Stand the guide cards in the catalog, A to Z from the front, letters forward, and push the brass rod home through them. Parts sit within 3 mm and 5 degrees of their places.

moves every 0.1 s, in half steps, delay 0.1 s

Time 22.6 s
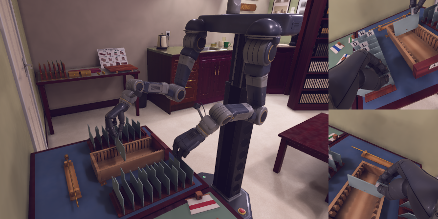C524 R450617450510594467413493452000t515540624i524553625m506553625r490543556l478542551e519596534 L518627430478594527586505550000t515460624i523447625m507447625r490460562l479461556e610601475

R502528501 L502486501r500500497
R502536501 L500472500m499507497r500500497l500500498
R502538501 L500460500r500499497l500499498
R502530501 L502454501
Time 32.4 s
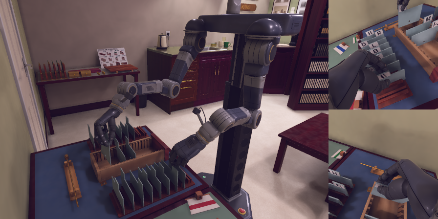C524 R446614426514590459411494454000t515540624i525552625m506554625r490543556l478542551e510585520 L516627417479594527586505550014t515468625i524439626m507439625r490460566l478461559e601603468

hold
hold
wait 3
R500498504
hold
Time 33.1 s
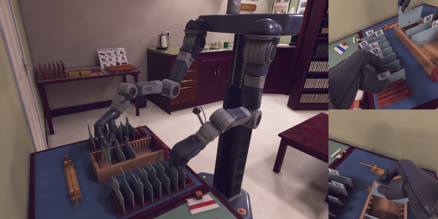C524 R446614426514590459411493454000t515540624i525552625m506554625r490543556l478542551e510585520 L516627417479594527586505550014t515468625i524439626m507439625r490460566l478461559e601603468

hold
hold
R501490503 L499498502t500494500i500505500m500505500
R501480503
R502476501 Lt500494500i500506500m500505500
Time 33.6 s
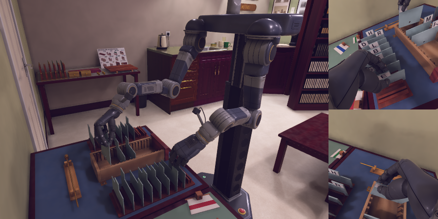C524 R446612426514590459411493454000t515540624i525552625m506554625r490543556l478542551e509585520 L516627417479594527586505550006t515464625i524442626m507442626r490460566l478461559e601603468

R502480501 Lt500495500i500506500m500506500
R502488501 Lt500495500i500506500m500506500
L500498500t500496499i500503499m499502499
Lt501490496i499504498m499503498r500499498l501500499
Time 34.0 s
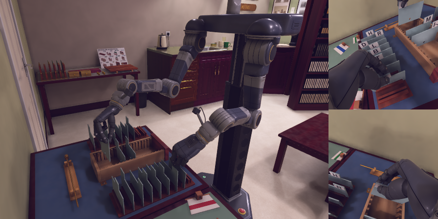C524 R446609426514590459411493454000t515540624i525552625m506554625r490543556l478542551e509585519 L515627417479594527586505550000t515462626i524447626m507446626r490460566l478461559e601603468

Lt502484493i498506497m499505496r500500497l501500497
L502494501t502483493i498507497m500507496r500500497
R503498504 L500484500i498509496m499508496r500500497l501500497
L500470500r500500497
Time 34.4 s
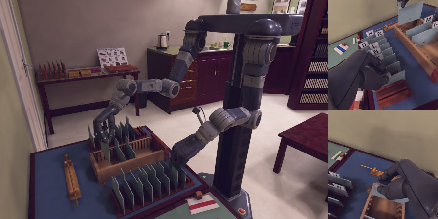C524 R446609426514590459411493454000t515540624i525552625m506554625r490543556l478542551e509585519 L515624417479594527586505550000t515459624i524447625m506446625r490460562l479461556e601603468

L501460503r500500497l500500498
L501454503r500500497l500500498
L501456503
Rt503516494i496490496m500493497 L502474501i497508497r500499498l500499498
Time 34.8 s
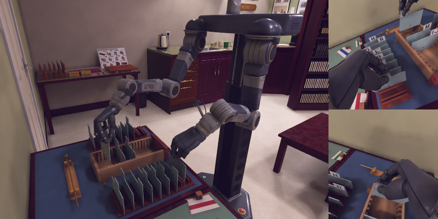C524 R446609426514590459411493454000t515540624i525552625m506554625r490543556l478542551e509585520 L515616417479594527586505550000t515459624i525447625m505446625r490460559l479460554e598603465

hold
hold
L501498503r500499499l500499499
Rt504516494i498491496
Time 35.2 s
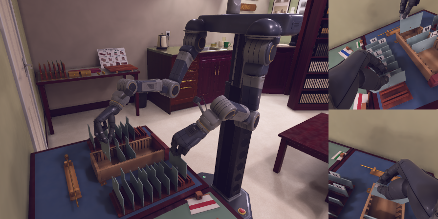C524 R446609426514590459411493454000t515540624i523552626m507554625r490543556l478542551e509585520 L515615417479594527586505550000t515459624i523446626m505446625r490459558l478459552e597603465

R501498503501504498500
R502500501502506496500 Lr499499499l500499499
R502506501504506496500
R504512502504504496500
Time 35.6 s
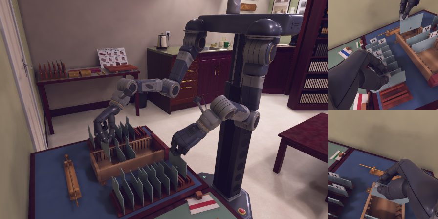C524 R446610426515591460410496457000t515540624i523552625m507554625r490543556l478542551e509584519 L515615417479594527586505550000t515459624i523446626m505446625r490458556l478458551e597603464

R504516502
R501518503
hold
R501502503
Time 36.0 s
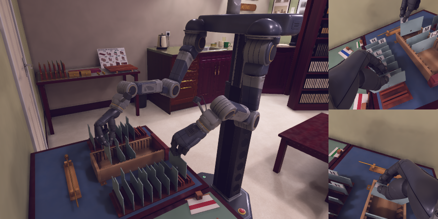C524 R446613426516591461409498458000t515540624i523552625m507554625r490543556l478542551e509584519 L515615417479594527586505550000t515459624i523446626m505446625r490458556l478458551e597603464

hold
hold
R500500504501498503500
R499500506502496505500 Lt501485494i498509496r500499499
R502502501504498504500
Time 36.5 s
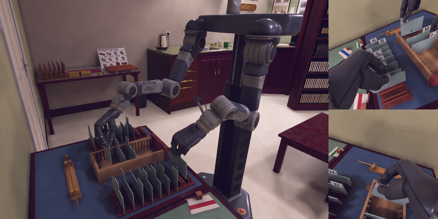C524 R446614427514591462410496457000t515540624i523552625m507554625r490543556l478542551e509585519 L515615417479594527586505550000t515459624i523447625m505446625r490458556l478458551e597603465

R507506495509500504500
R508510493507500504500
R505510494503500504500
R504506497
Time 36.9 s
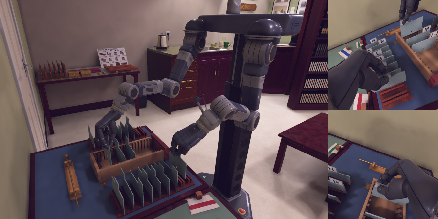C524 R447616425512593466410495456000t515540624i523552626m507553625r490543556l478542551e510584518 L515615417479594527586505550000t514459624i523447625m505446625r490457556l478458551e597603464

R504504502502500501500
hold
R502502501
R502500501
